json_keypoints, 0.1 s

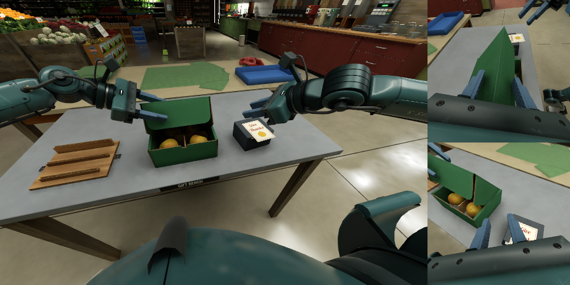R 450 -209 198, 72 42 -56, 62 -75 23, 34. L 517 50 194, 16 -86 -49, -95 -1 -31, 55. Base. Head -13 43. Camera 109 -19 416, 71 -16 -68, -22 -98 0
{"right": {"points": [364.3, -260.1, 264.4, 433.3, -189.0, 191.5, 467.0, -229.7, 203.9]}, "left": {"points": [497.2, 153.1, 252.2, 481.0, 49.8, 182.2, 552.7, 50.4, 205.2]}, "base": [0.0, 0.0, 0.000], "head": [-0.223, 0.755]}

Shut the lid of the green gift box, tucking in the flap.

{"right": {"points": [350.9, -280.2, 274.8, 419.5, -211.2, 199.5, 455.6, -246.6, 219.5]}, "left": {"points": [481.7, 157.4, 224.7, 473.1, 51.3, 157.9, 540.5, 51.6, 190.6]}, "base": [0.1, 0.0, 0.000]}
